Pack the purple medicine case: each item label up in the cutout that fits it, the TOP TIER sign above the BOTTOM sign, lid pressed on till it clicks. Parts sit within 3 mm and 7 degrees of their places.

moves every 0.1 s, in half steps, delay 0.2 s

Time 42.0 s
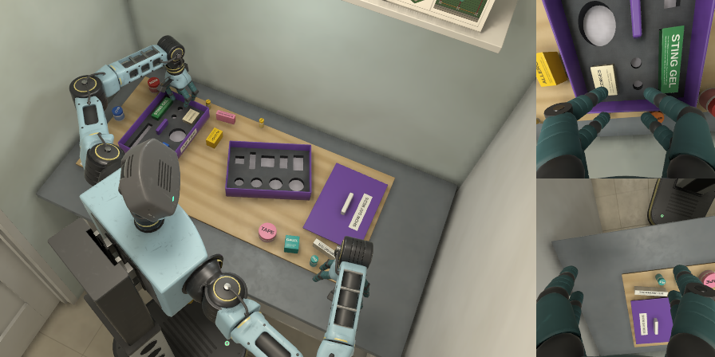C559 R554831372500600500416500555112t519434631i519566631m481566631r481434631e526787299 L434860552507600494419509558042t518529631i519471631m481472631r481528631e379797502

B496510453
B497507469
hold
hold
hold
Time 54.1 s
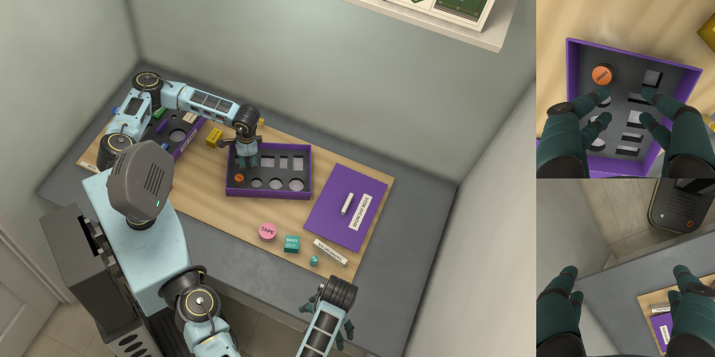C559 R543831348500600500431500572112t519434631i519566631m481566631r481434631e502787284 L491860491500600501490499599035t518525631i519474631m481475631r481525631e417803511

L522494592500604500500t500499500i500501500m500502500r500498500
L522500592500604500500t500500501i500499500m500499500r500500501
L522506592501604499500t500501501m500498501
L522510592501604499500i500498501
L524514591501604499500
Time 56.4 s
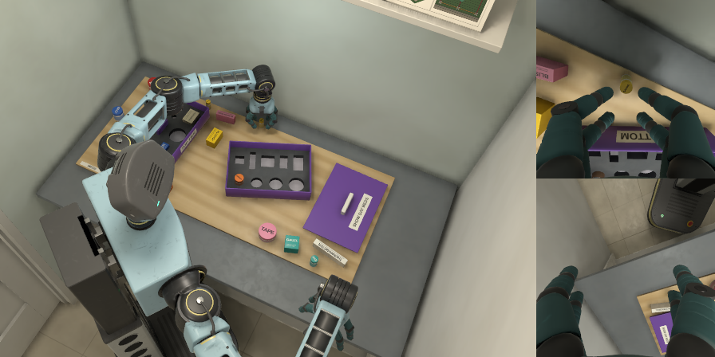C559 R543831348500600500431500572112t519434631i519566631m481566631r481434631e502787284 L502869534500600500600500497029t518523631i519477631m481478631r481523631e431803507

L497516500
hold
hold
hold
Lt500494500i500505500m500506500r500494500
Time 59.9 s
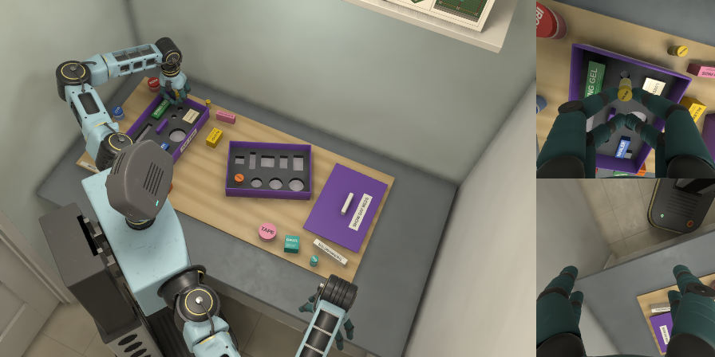C559 R543831349500600500431500572112t519434631i519566631m481566631r481434631e502787285 L429856549500600499597499478012t518513630i519485631m481494628r481506628e370785503

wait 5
L500498497
hold
hold
hold
L501512499497500503500
L501526499496500504500
L501540499
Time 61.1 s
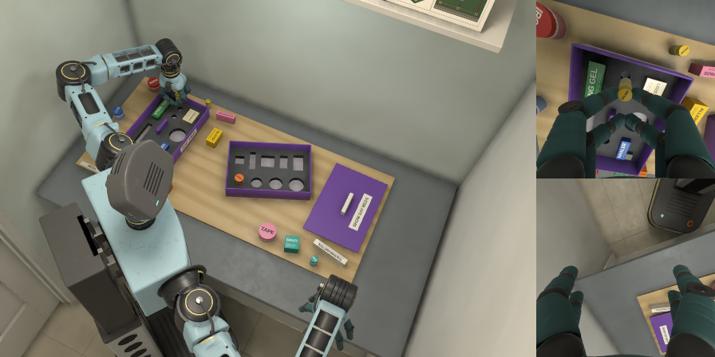C559 R543831348500600500431500572112t519434631i519566631m481566631r481434631e502787285 L429857548500600500597500477012t518513630i519485631m481494628r481506628e369785503

L501548499497502503500
L499544499
L499536499
L497530497
L497526497
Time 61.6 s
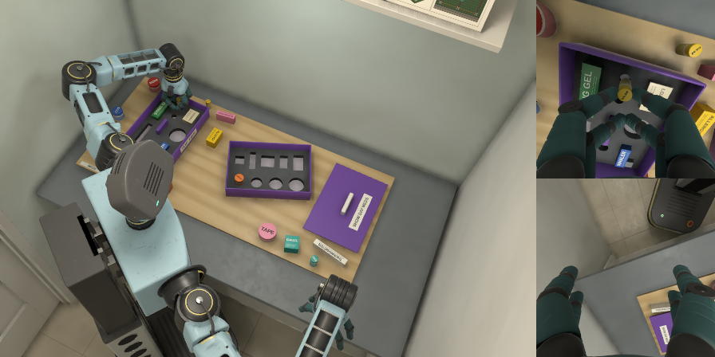C559 R543831349500600500431500572112t519434631i519566631m481566631r481434631e502787285 L429864548498600497597502477012t518513630i519485631m481494628r481506628e372787504

L499524499
L500520500
hold
L500506497
hold
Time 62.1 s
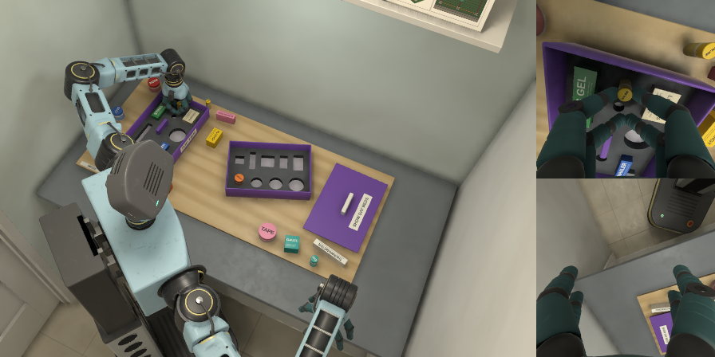C559 R543831348500600500431500572112t519434631i519566631m481566631r481434631e502787284 L429869548498600498597502476012t518513630i519485631m481494628r481506628e374788505

hold
hold
Lt500494498i500510496m500504498r500496498
Lt500498500i500504499m500501500r500499500
Lt500501500i500499500m500499500r500501500
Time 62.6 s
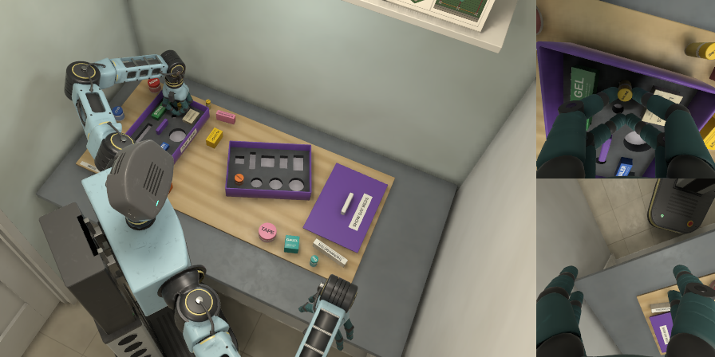C559 R543831348500600500431500572112t519434631i519566631m481566631r481434631e502787285 L429870548498600498597502476012t518513630i519485631m481494628r481506628e374788505

Lt500503500i500497500m500497500r500503500
Lt500505500i500495500m500495500r500505500
hold
Li500498500m500494501r500506501
Lm500493502r500507502
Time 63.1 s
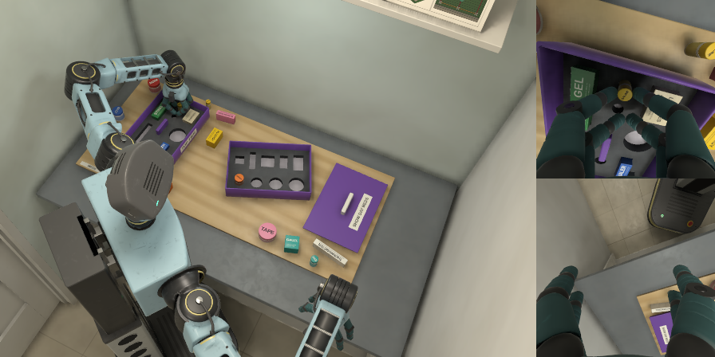C559 R543831348500600500431500572112t519434631i519566631m481566631r481434631e502787285 L429870548498600498597502476018t518516631i519482631m481491628r481509628e374788505

L499496499t500501500m500493502r500507502
L497484500m500494502
L495466503r500504501
L481446521
L466434542501502499500
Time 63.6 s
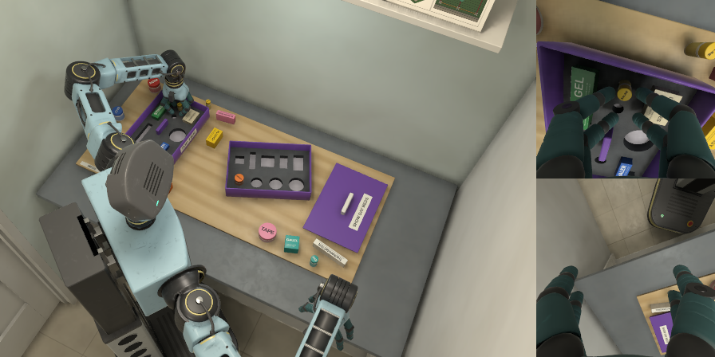C559 R543831348500600500431500572112t519434631i519566631m481566631r481434631e502787285 L429870548498600498597502476023t518519631i519480631m481483630r481517630e374788505

L442440571m500499500
L422452594503504497500t500506500i500494500m500493500r500506500
L409476609t500511500i500490500m500489500r500511500
L406494615504506498500
L409520609
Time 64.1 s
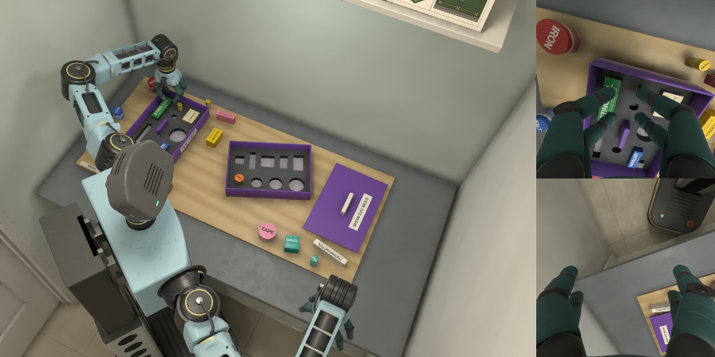C559 R543831348500600500431500572112t519434631i519566631m481566631r481434631e502787284 L422860558499600498597501476025t518521631i519479631m481479631r481520631e372786504

L418540598504506498500i500497500
L439552572
L461552543504502501500
L480538520
hold
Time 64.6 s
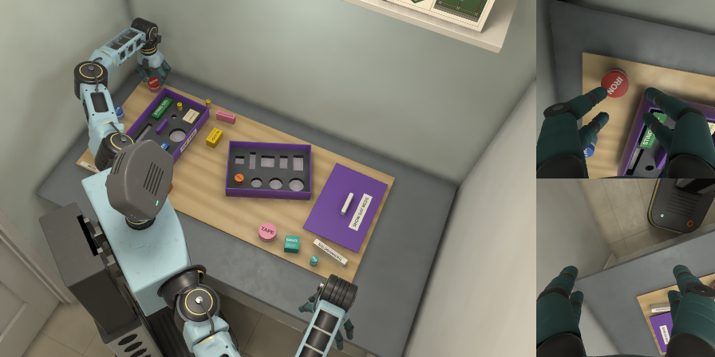C559 R543831349500600500431500572112t519434631i519566631m481566631r481434631e502787284 L406863578501600499596499472044t518531631i519470631m481470631r481530631e380791508

hold
hold
hold
L501506499
L501514499
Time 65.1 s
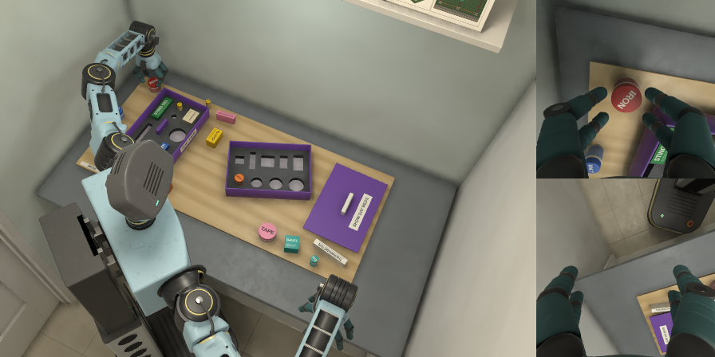C559 R543831348500600500431500572112t519434631i519566631m481566631r481434631e502787284 L403868581500600500596500472044t518531631i519470631m481470631r481530631e383794509

L501522499
L501524499
L500520497
L500514497
L500508497
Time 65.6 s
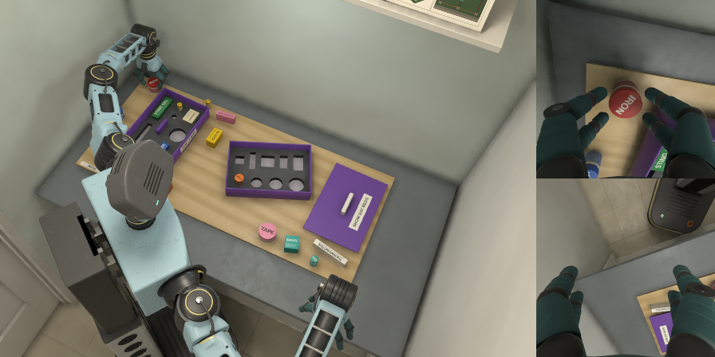C559 R543831349500600500431500572112t519434631i519566631m481566631r481434631e502787285 L404871581500600500596500472044t518531631i519470631m481470631r481530631e384795509

hold
hold
Lt500494500i500506500m500506500r500495500
Lt500499500i500502500m500502500r500498500
Lt500495499i500508499m500508499r500493499
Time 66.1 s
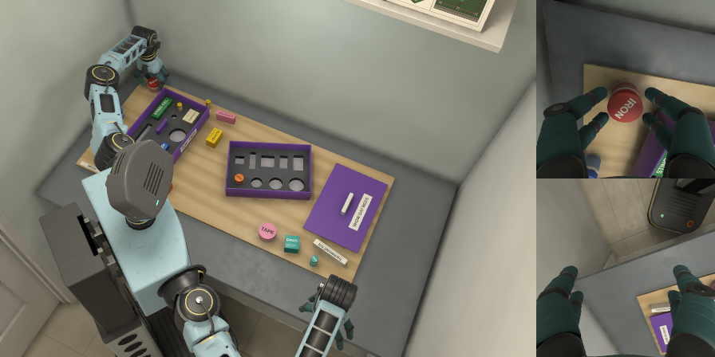C559 R543831349500600500431500572112t519434631i519566631m481566631r481434631e502787284 L404873581500600500596500472044t518531631i519470631m481470631r481530631e385796510

Lt500495500i500505500m500505500r500496500
Li500505500r500496500
Lt500496500i500504500m500504500r500496500
Lt500496500i500503500
Lm500503500r500496500
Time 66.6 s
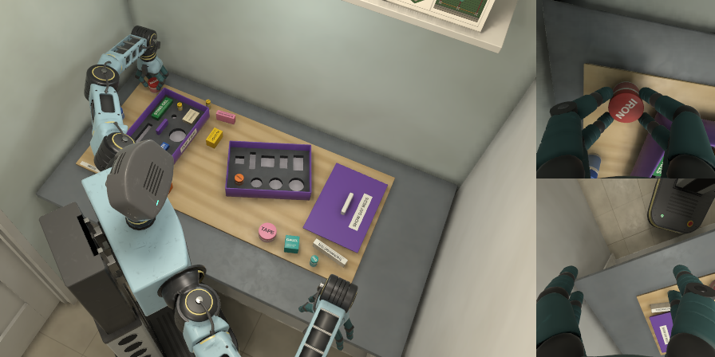C559 R543831349500600500431500572112t519434631i519566631m481566631r481434631e502787284 L404873581500600500596500472030t518524631i519477631m481477631r481525630e385796510

Li500504499m500503499
Lt500495498i500509497m500509497r500493498
Lt500492497i500514495m500514495r500488496
Lm500513496
L499496499m500511497
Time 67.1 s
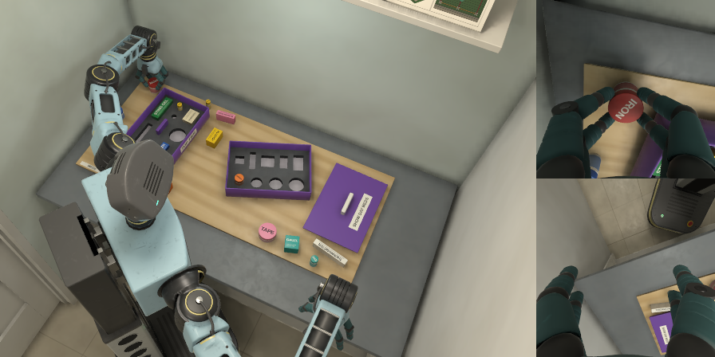C559 R543831349500600500431500572112t519434631i519566631m481566631r481434631e502787284 L404873581500600500596500472025t518521631i519479631m481479630r481522631e385796510

L499484499
L500466497i500511497
L502434494t500494498
L509406487
L528390471
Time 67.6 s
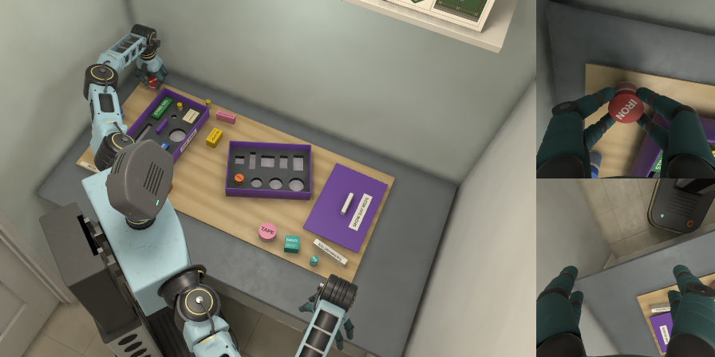C559 R543831349500600500431500572112t519434631i519566631m481566631r481434631e502787284 L404870581500600500596500472024t519520630i519480630m481480630r481521630e384795509

L548390452
L568404432
L584418417
L595436408
L601450402499502499500
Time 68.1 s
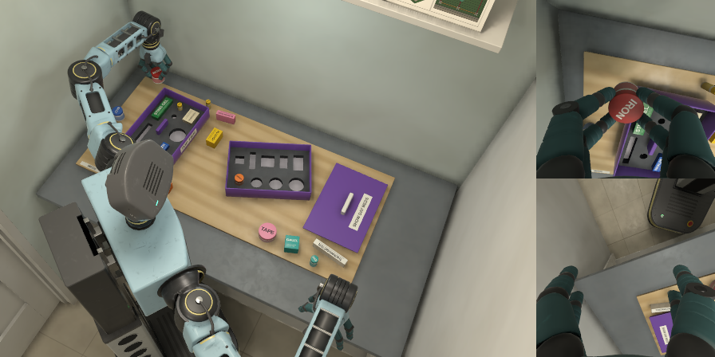C559 R543831349500600500431500572112t519434631i519566631m481566631r481434631e502787285 L410853575500600501596501472024t519520630i519480630m481481630r481521630e376788507

L603464399
L606472399
L607480397
L607484397
L609490396
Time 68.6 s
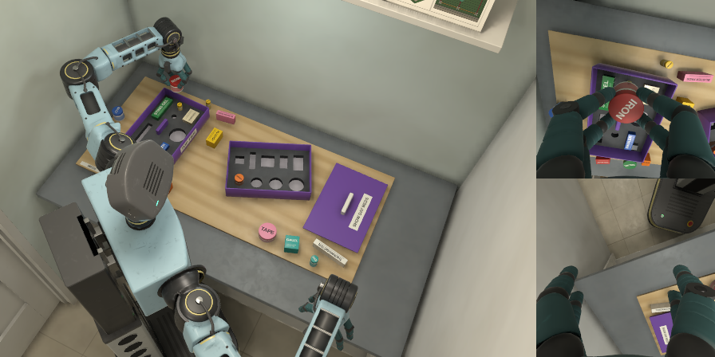C559 R543831348500600500431500572112t519434631i519566631m481566631r481434631e502787285 L431843555499600501596501471024t519520630i519480630m481481630r481521630e373786505

L609492396
L607496395
L607498395
L607502397
L607504397e581526524
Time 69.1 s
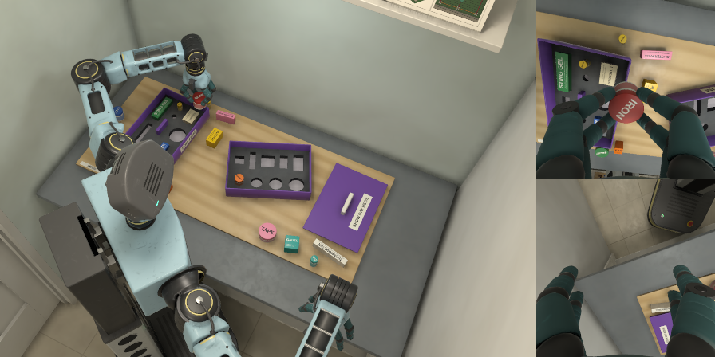C559 R543831348500600500431500572112t519434631i519566631m481566631r481434631e502787285 L452841536499600501596501471024t519520630i519480630m481481630r481521630e380789508

L607506397
L606508399499502499500
L604512398
L604514398
L604516398
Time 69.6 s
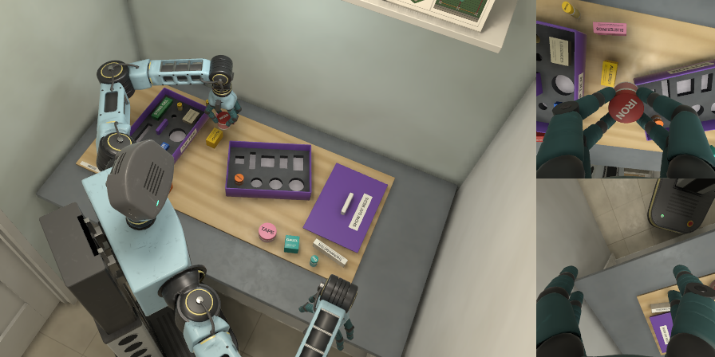C559 R543831348500600500431500572112t519434631i519566631m481566631r481434631e502786284 L471842518500600501596501471024t519520630i519480630m481481630r481521630e395794512

L606518399
L605522400
L603526399
L602530401
L599536404
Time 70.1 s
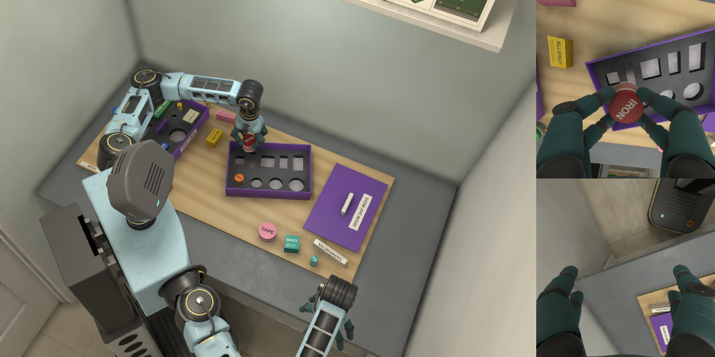C559 R543831348500600500431500572112t519434631i519566631m481566631r481434631e502786284 L494846497499600500596501471024t519520630i519480630m481481630r481521630e417800511

L590542414
L576546426
L551546449
L528542471
L509530490
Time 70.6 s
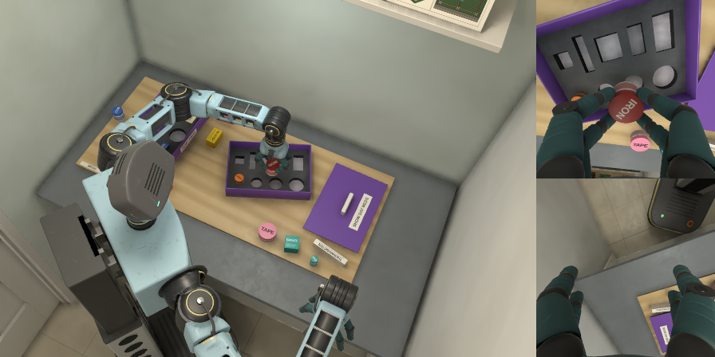C559 R543831348500600500431500572112t519434631i519566631m481566631r481434631e502786284 L512853479499600500596501471024t519520630i519480630m481481630r481521630e438805503

hold
hold
L497502500
hold
hold
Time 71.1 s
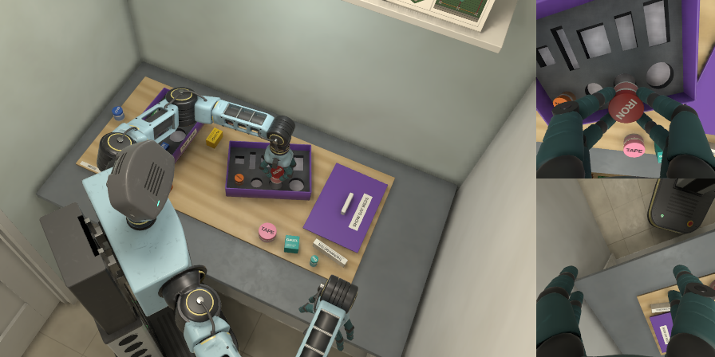C559 R543831348500600500431500572112t519434631i519566631m481566631r481434631e502786284 L515858477500600500596500471024t519520630i519480630m481481630r481521630e442807500

hold
hold
L496498502
L495498503
hold
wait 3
